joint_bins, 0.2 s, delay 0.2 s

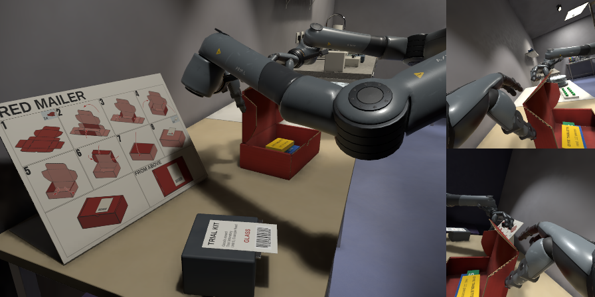R joints 49 52 -37 83 131 -50 -41, 645 -81 210, -6 69 -73, 52 64 56, 56, tips 17 -3 124, 28 95 126, 6 44 74, -13 40 67. L joints 42 50 -24 81 124 -60 -40, 643 132 214, -5 -69 -72, -51 64 -57, 83, tips 17 3 124, 28 -96 125, 6 -98 125, -13 -40 66. Torso joints 688. Base. Camera 186 910 404, 51 -78 -36, -84 -55 -1

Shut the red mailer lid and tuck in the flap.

121 129 130 136 129 135 127 137 128 120 126 129 137 126 128 128 130 128 128 130 122 129 129 136 129 134 129 197 128 136 127 128 127 128 128 128 128 128 128 130 128 128 128 128
